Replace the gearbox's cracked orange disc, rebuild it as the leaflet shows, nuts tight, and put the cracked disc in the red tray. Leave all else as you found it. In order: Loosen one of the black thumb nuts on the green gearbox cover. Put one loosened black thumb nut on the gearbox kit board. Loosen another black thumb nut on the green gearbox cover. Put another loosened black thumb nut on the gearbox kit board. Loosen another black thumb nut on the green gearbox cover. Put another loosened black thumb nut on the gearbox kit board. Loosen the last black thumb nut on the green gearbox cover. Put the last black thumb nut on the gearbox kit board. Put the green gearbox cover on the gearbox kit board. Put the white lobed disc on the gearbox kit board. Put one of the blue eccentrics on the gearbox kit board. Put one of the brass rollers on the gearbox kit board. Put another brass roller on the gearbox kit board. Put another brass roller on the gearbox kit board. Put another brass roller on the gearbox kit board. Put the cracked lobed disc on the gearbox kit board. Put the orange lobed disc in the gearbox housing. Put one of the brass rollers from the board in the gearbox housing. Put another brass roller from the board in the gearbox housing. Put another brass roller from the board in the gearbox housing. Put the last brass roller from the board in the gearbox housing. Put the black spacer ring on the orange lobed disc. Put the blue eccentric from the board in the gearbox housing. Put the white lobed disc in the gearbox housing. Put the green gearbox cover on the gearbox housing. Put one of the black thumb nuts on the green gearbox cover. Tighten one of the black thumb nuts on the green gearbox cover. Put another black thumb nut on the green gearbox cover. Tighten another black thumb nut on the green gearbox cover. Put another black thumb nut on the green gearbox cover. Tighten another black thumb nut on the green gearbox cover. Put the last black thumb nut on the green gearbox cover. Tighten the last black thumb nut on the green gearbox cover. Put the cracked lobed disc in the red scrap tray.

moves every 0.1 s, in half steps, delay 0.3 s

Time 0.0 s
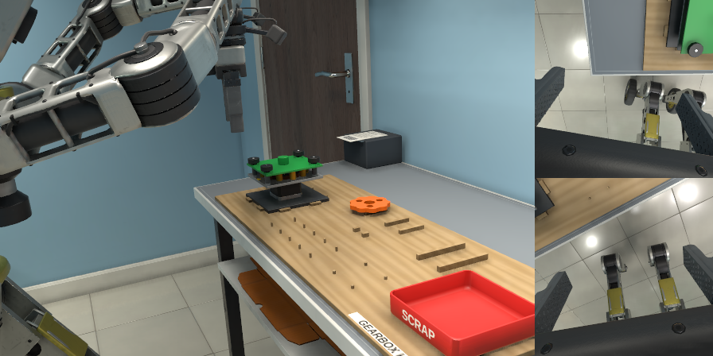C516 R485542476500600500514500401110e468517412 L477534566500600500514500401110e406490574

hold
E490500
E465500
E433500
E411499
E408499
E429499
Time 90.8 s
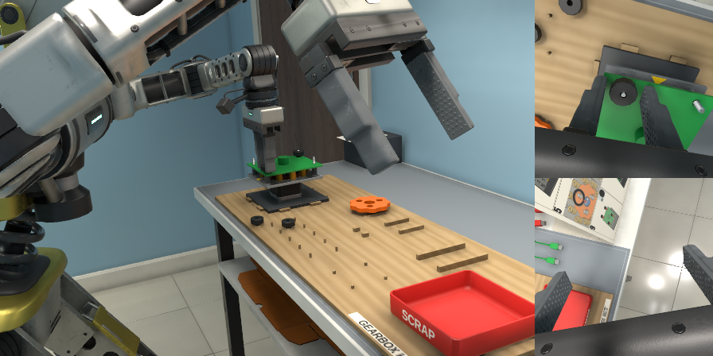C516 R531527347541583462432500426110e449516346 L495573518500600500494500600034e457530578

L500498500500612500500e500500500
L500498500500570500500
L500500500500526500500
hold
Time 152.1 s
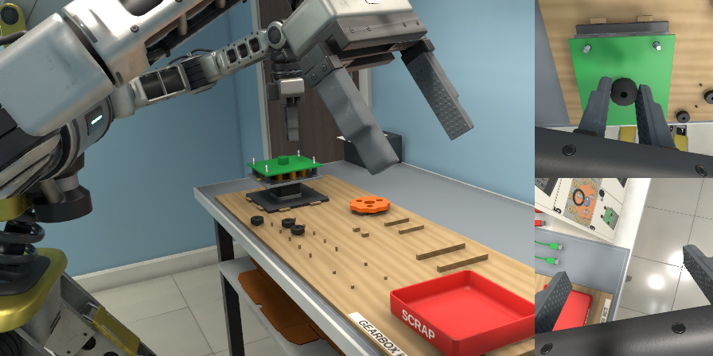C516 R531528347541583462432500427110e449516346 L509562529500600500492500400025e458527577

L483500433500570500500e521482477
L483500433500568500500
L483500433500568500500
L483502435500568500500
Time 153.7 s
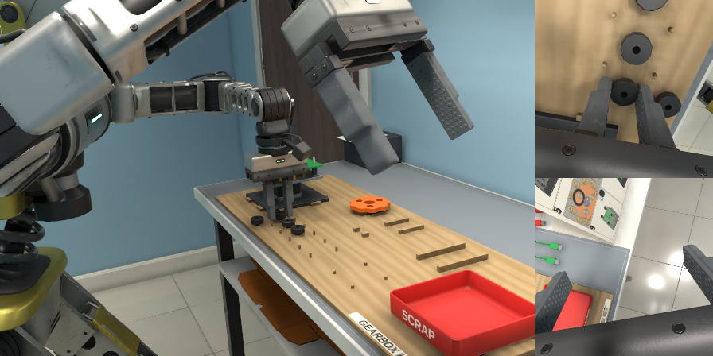C516 R531528347541583462432500426110e449516346 L500594498500600500407500463025e470539564

hold
L500500500500500500514
L500500500500500500511
hold
hold
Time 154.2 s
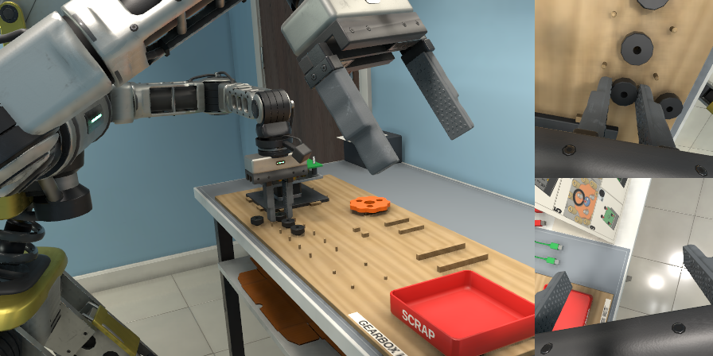C516 R531528347541583462432500426110e449516346 L500594498500600500407500463039e470539564

L500488500
L500468500
L500442500
L500418500
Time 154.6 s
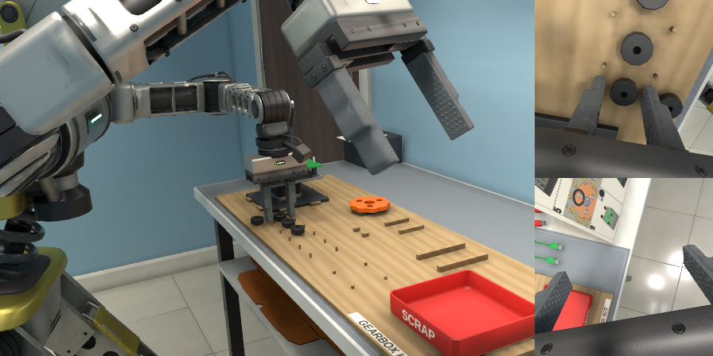C516 R531528347541583462432500427110e449516345 L500592498500600500407500463036e470539564

L500400506
L501390516e496444502
L504406542e481452521
L508440580e462472544
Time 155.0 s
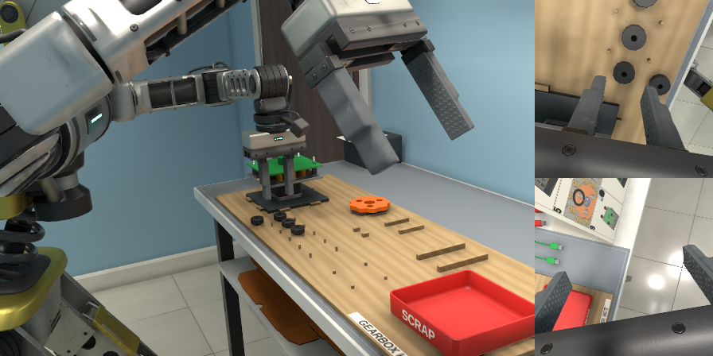C516 R531528347541583462432500427110e449516346 L500574499500600500407500463036e470531564

L511474609
L513492617
L511508603
L508524580
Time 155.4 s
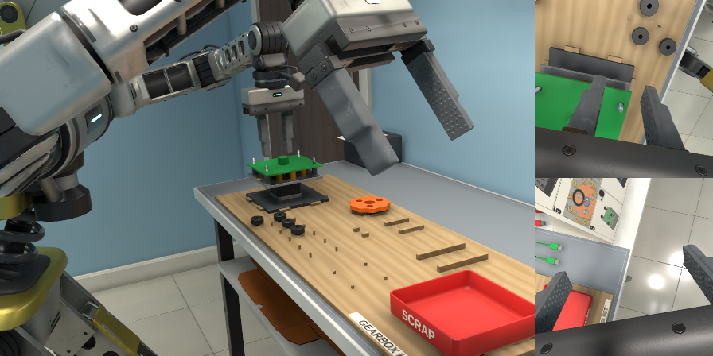C516 R531528347541583462432500426110e449516346 L502562514500600500407500463036e463525572

L506536552
L503540524
L500538506
L500534498
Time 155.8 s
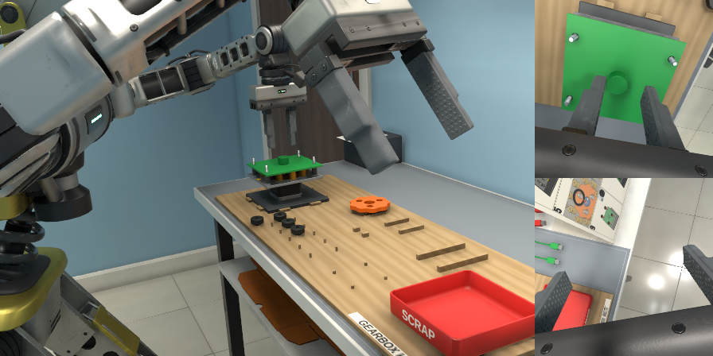C516 R531527347541583462432500426110e449516346 L504568532500600499407500463036e454529581

L500526500
hold
L500502500
hold
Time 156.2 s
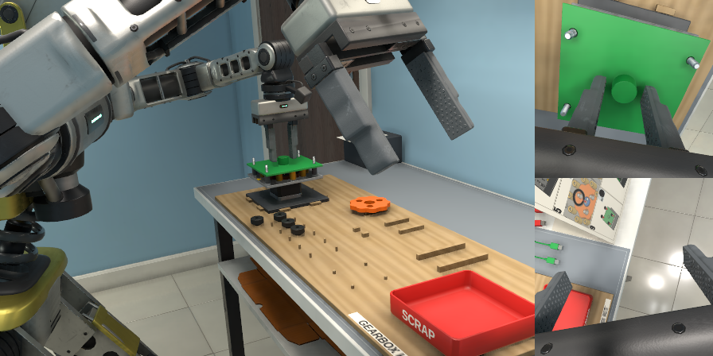C516 R531528347541583462432500427110e449516346 L504574532500600500407500463036e453532581

hold
L500500500500500500464
hold
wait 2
L500494500
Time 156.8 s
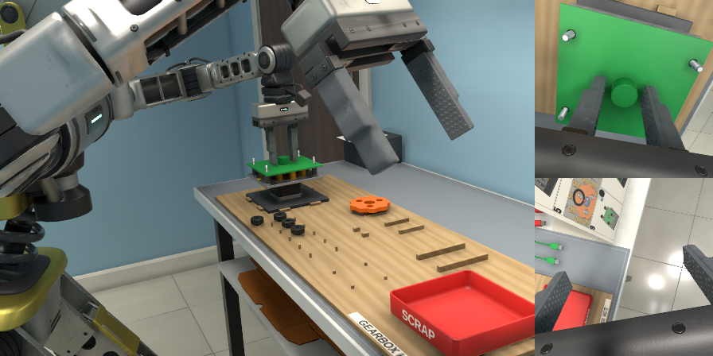C516 R531528347541583462432500427110e449516346 L504574532500600500407500463023e453532581

L500482500
L500474500
L500470500
L500464494
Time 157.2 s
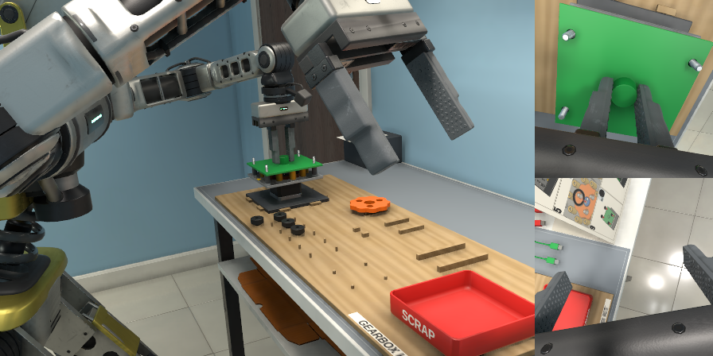C516 R531528347541583462432500427110e449516346 L504573532500600500407500463023e453531581

L503456486e513476489
L508458464e525472477
L511476436
L516492409
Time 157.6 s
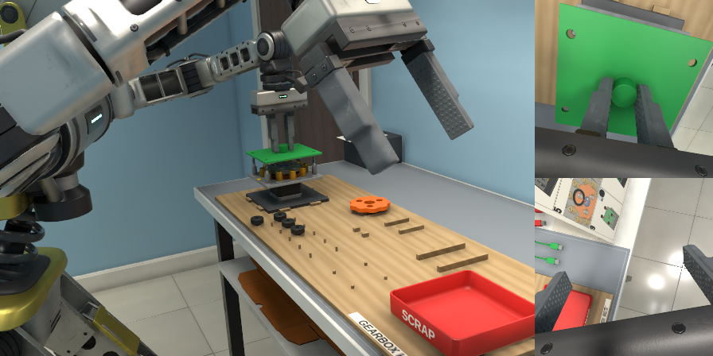C516 R531527347541583462432500426110e449516346 L504565531500600500407500463023e455528580

L519498389
L521498381
L521500379
L519500379e552486406
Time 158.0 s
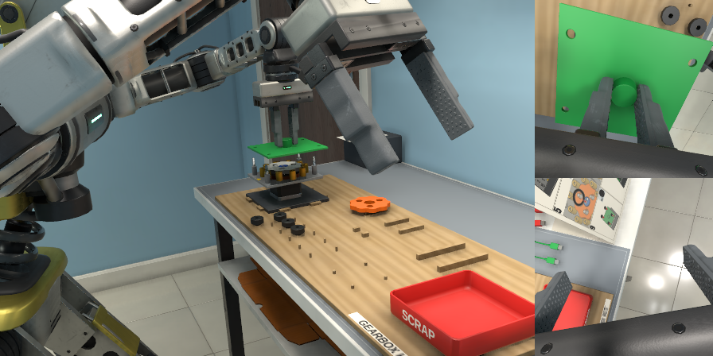C516 R531528347541583462432500427110e449516346 L508562510500600500407500463023e466525569

L519500379e544486402
L521500379e539488394
L521500379e531490387
L519516389e521500397
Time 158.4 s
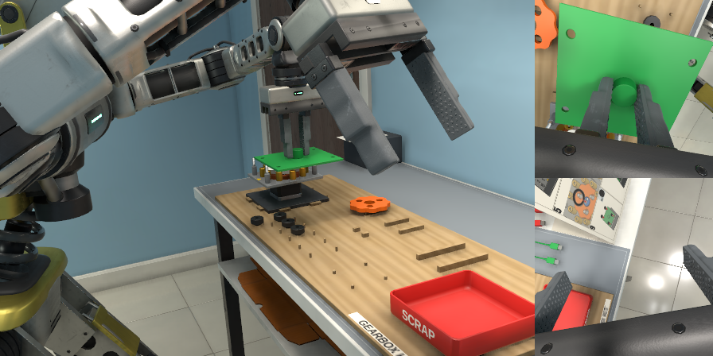C516 R531528347541583462432500427110e449516346 L512562484500600500407500463023e477522548

L516544407e514516415
L511574436e508532446
L505596470
L502598494
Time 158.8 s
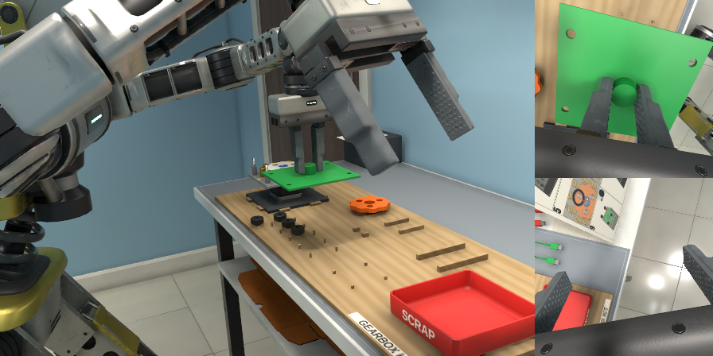C516 R531527347541583462432500427110e449516346 L515568461500600500407500463023e482523526

L502582502
L502558502
L500538500
L500522500
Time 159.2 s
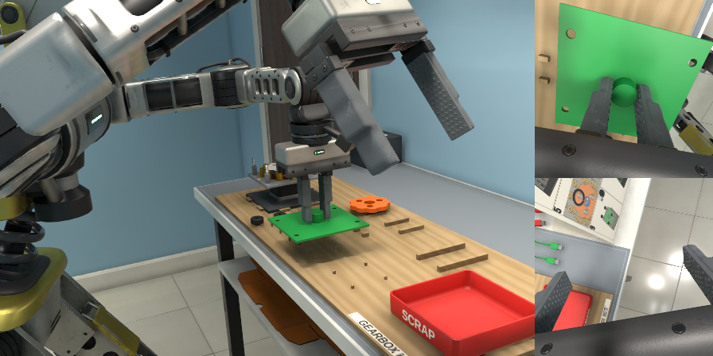C516 R531528347541583462432500426110e449516346 L516585459500600500407500463023e483533524

hold
hold
hold
L500500500500500500540
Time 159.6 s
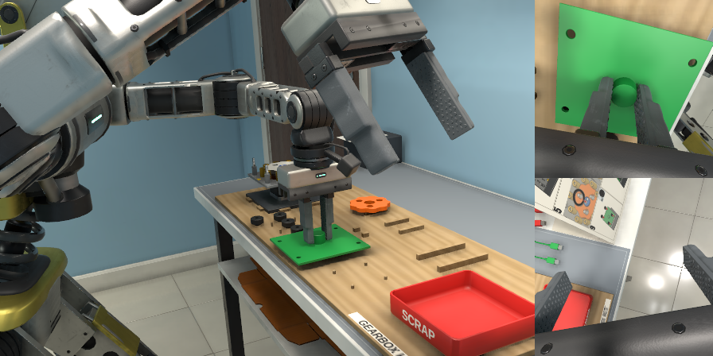C516 R531528347541583462432500426110e449516346 L516591459500600500407500463023e483536524

L500500500500500500540
L500500500500500500540
L500500500500500500523
hold
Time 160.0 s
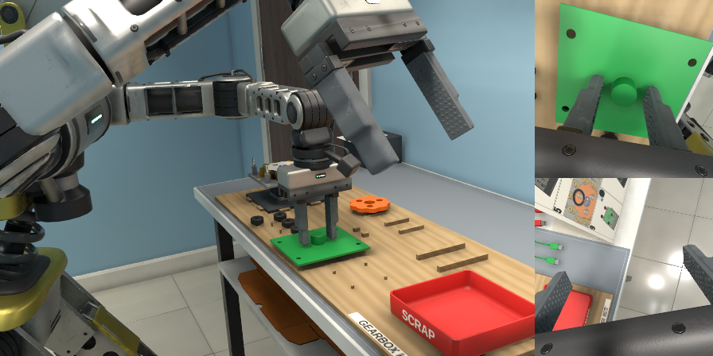C516 R531528347541583462432500426110e449516346 L516591459500600500407500463063e483536524

hold
L500490500
L500470500
L500446500
L500426502
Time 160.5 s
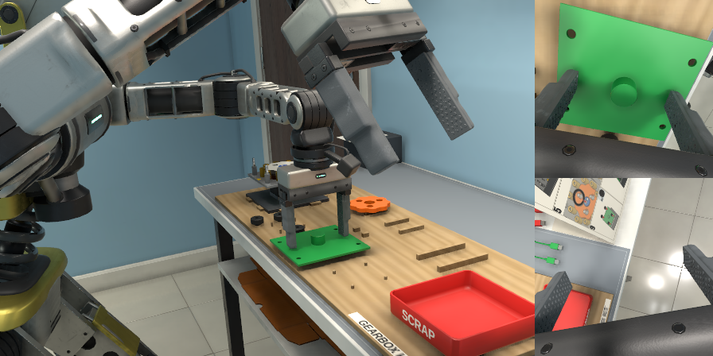C516 R531528347541583462432500426110e449516346 L516590459500600500407500463086e483535524

L497412512504506500500e498450500
L493408530508514502500e496442508
L487426559516528505500e493448524
L480460589526542507500e488446540
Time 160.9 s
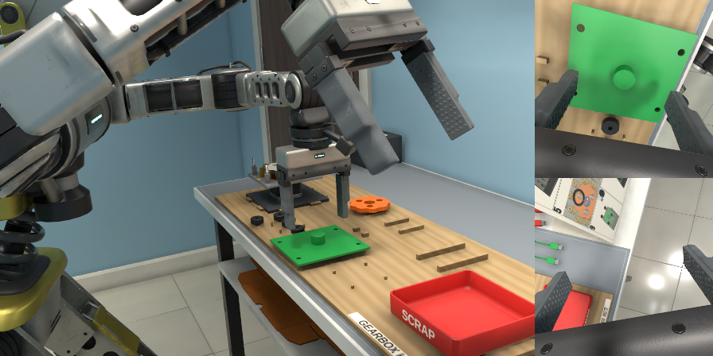C516 R531528347541583462432500427110e449516346 L516578460500600500407500463086e483528524

L479486609534550507500e480440555
L479494617536554504500e473434559
L479496617536554500500e471448565
L481498617534554498500e463448566
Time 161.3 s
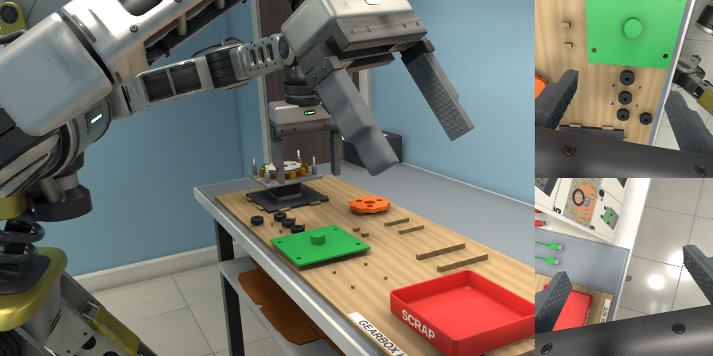C516 R531528347541583462432500427110e449516346 L513565474499599515401501486086e480516532

L483498617534556494500e459454570
L485496617534556490500e455470578
L487496614533554485500e450484584
L487496610531554483500e440492591
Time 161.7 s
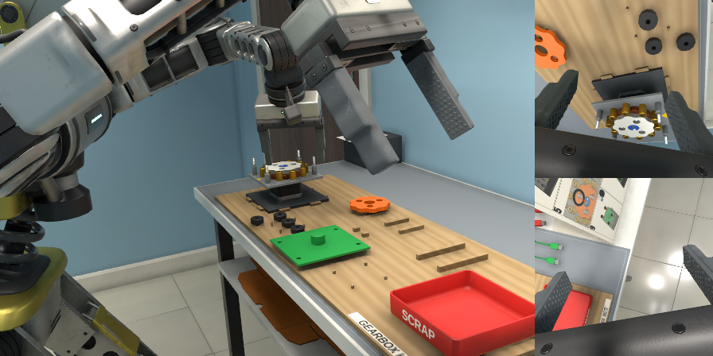C516 R531528347541583463432500426110e449516346 L509564499511592538404501527086e472505546

L488498598527550483500e434500591
L490504584521542483500e434510581
L493514558515530487500
L495524530508516492500
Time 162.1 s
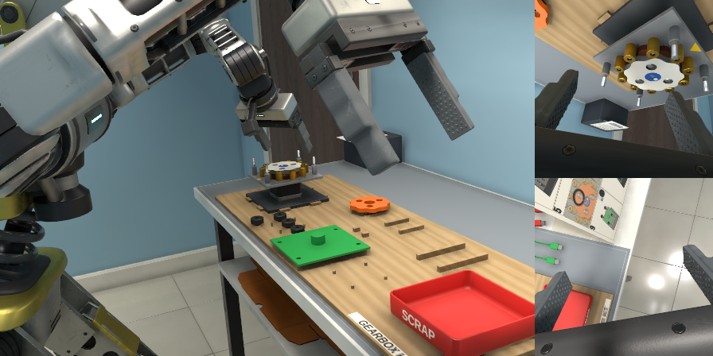C516 R531528347541583463432500426110e449516346 L506563523539579547422500563086e460503566

L497524512504506498500e497526518
L500514504500502500500e502518508
Le500506502
hold
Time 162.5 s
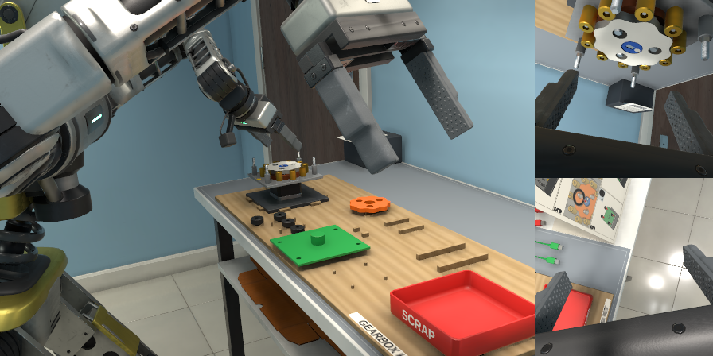C516 R531528347541583463432500426110e449516346 L505567534554571545436500577086e454507575

hold
L500516500
L500532498
L498538498
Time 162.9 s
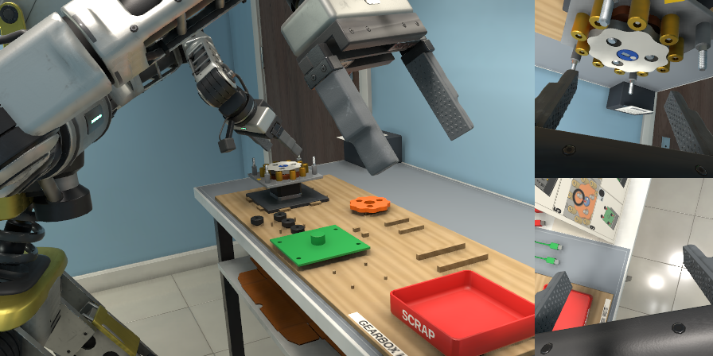C516 R531528347541583462432500427110e449516346 L505568534554571545436500577086e454508575

L500530498
L500518500
L500506500
hold
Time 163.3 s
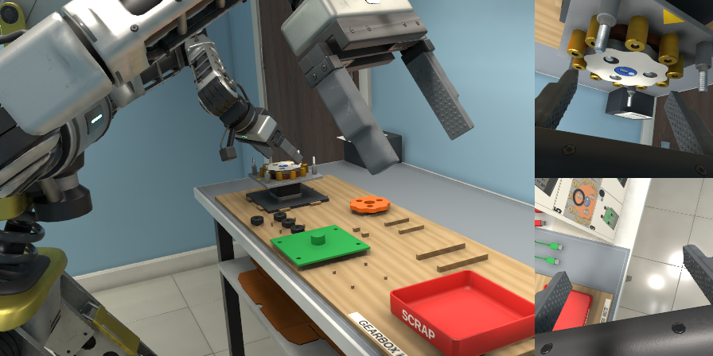C516 R531528347541583462432500427110e449516346 L505574534554571545436500577086e456511574

hold
L500500500500500500480
hold
hold
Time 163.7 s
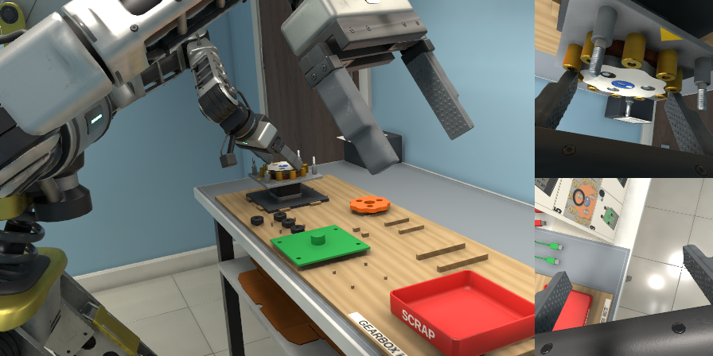C516 R531528347541583462432500426110e449516346 L505575534554571545436500577086e457511574

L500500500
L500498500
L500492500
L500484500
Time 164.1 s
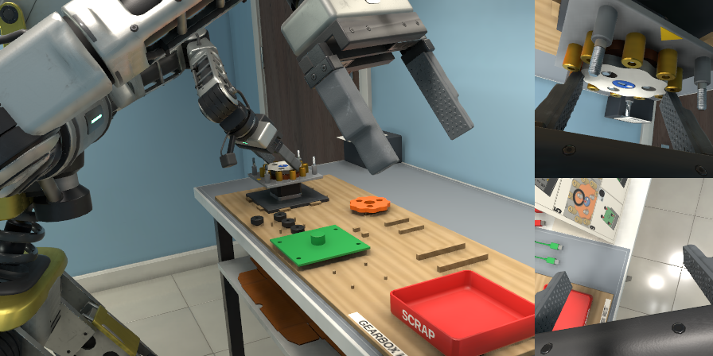C516 R531528347541583462432500426110e449516346 L505575534554571545436500577076e456511574

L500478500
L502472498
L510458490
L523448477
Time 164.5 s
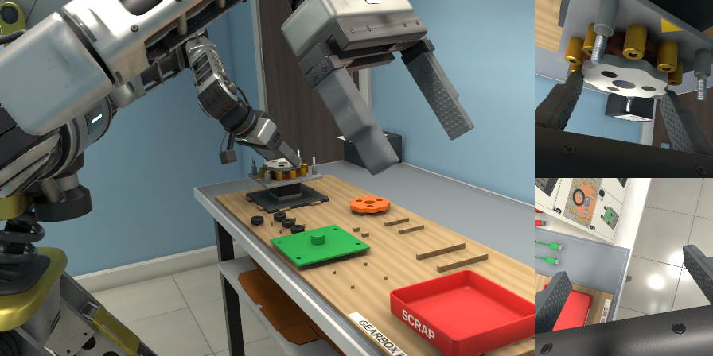C516 R531528347541583462432500427110e449516346 L505572534554571545436500577076e455510575

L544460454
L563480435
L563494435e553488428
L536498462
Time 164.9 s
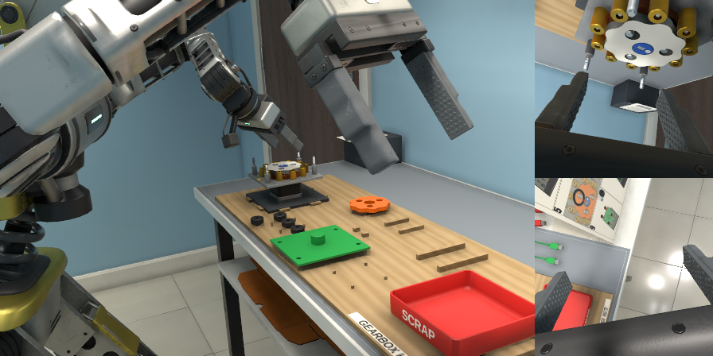C516 R531527347541583462432500427110e449516346 L510563529554571545436500577066e458506570

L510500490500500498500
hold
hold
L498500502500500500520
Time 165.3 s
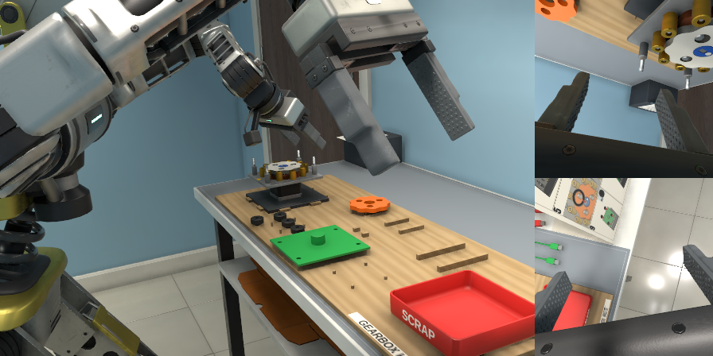C516 R531527347541583462432500426110e449516346 L518563520554571545436500577066e465504560

L481500519
L460500540
L445502558
L441508561
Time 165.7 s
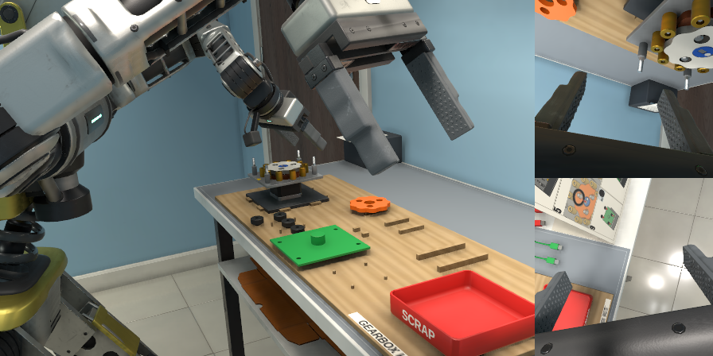C516 R531528347541583463432500427110e449516346 L517563521554571545436500577086e464504562

L456522544
L477530523
L492524508
hold
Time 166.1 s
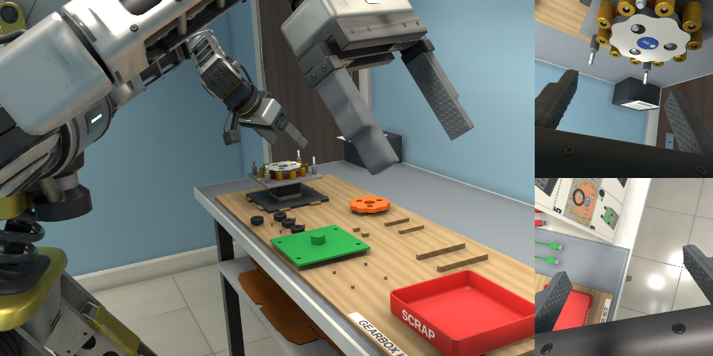C516 R531527347541583462432500426110e449516346 L505566533555571545436500577086e454506574

hold
hold
hold
hold
L502500500
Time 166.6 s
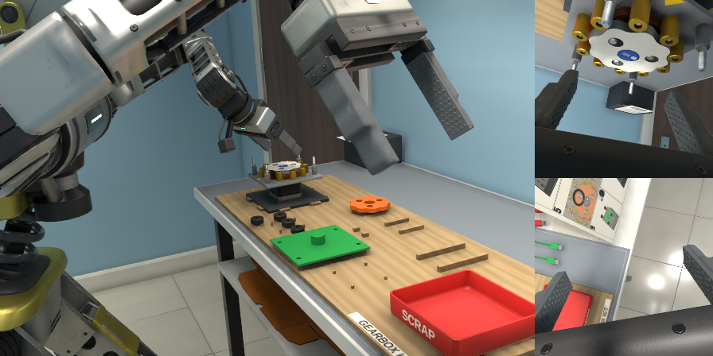C516 R531528347541583462432500427110e449516346 L505568534554571545436500577086e454508575

hold
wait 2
L500516500500502500500
L500534500
L500538502
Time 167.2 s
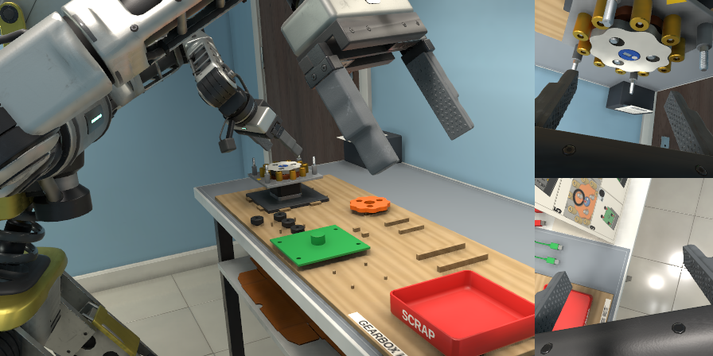C516 R531528347541583462432500426110e449516346 L505568534554571545436500577086e454508575

L500530500
L500518500
hold
hold
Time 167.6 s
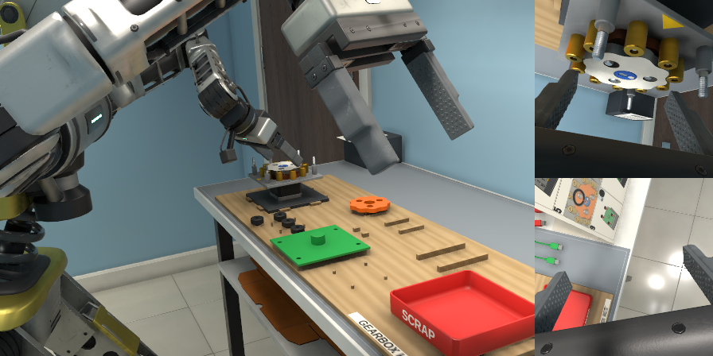C516 R531528347541583462432500426110e449516346 L505575534555571545437500577086e456511575

hold
L500498500500500500480
hold
hold
hold
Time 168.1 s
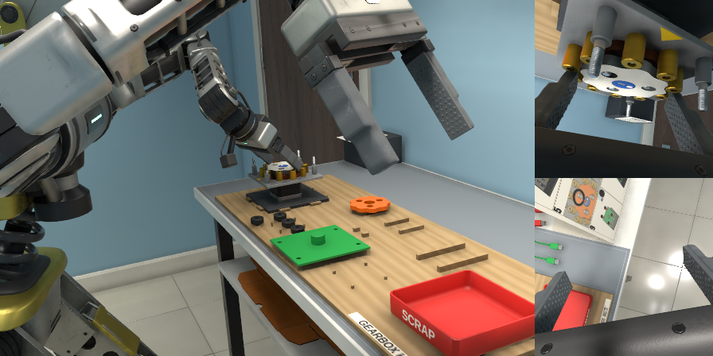C516 R531528347541583462432500426110e449516346 L505575534555571545437500577085e456512574

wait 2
L500496498
L500490498e498488496
L500486500
L500486500
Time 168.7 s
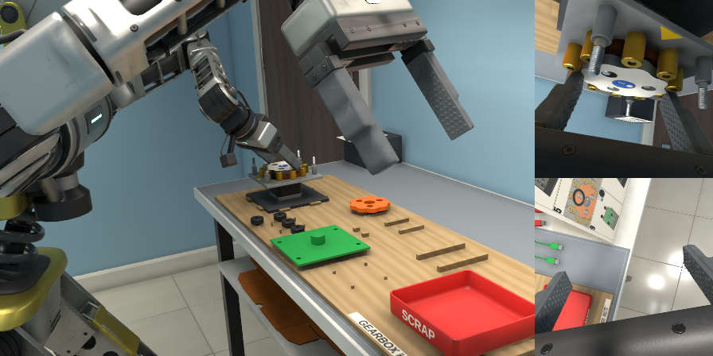C516 R531528347541583462432500427110e449516346 L505575534555571545437500577076e456512574

L500488500
hold
hold
hold
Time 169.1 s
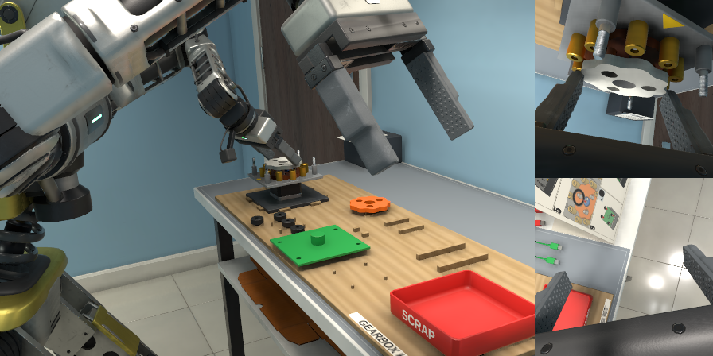C516 R531528347541583462432500427110e449516346 L505572534555571545437500577076e456509574

L500478500
L502454498
L513444487
L529452469
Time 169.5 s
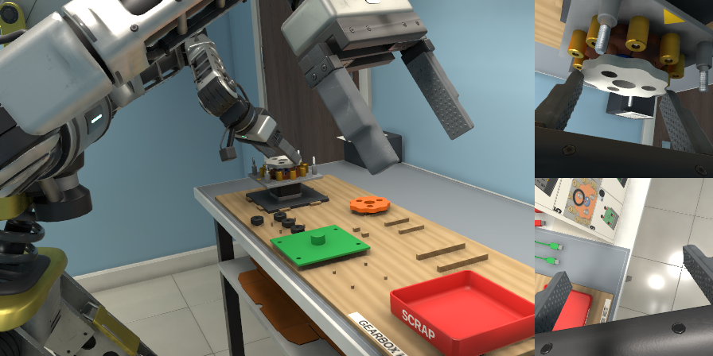C516 R531528347541583462432500426110e449516346 L505569534555571545437500577076e455509574

L550470448
L565490433500498500500
L576500421
L582500414500500498500e562498405
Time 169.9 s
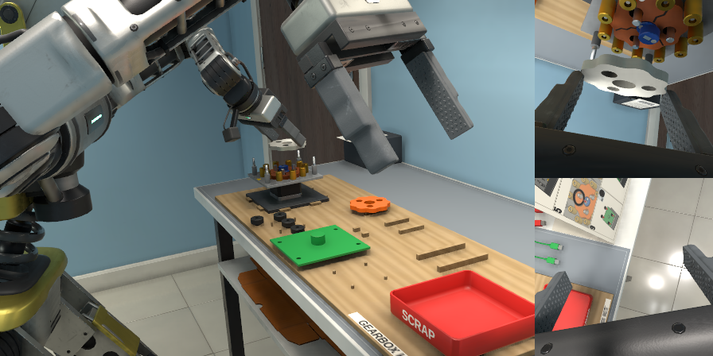C516 R531527347541583462432500427110e449516346 L513561526554571545436500577076e458504569

L584500412500500498500e554502400
L586500412
L586500412498500498500
L584500412
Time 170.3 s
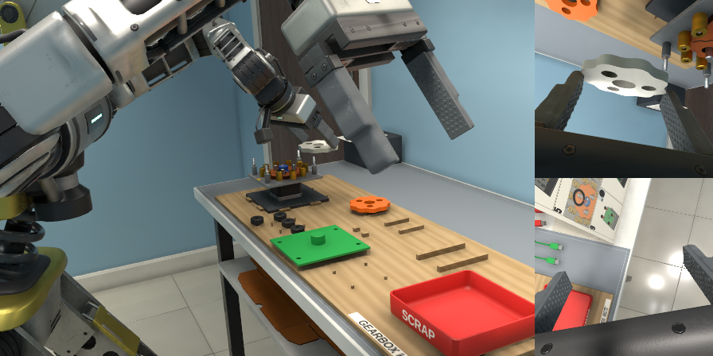C516 R531527347541583462432500427110e449516346 L528561510554571546435499576076e471504549

L584502414500500498500
L582508416500500498500
L569534429
L552564446500500496500
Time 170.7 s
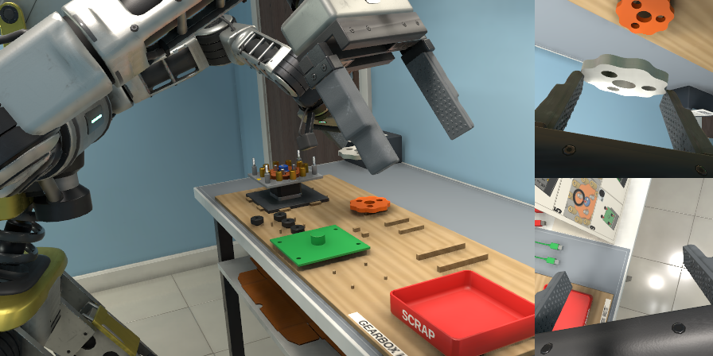C516 R531527347541583462432500427110e449516346 L545561491553571546434500575076e479510526

L531590471
L513600489e503556472
L504588500
L502568502
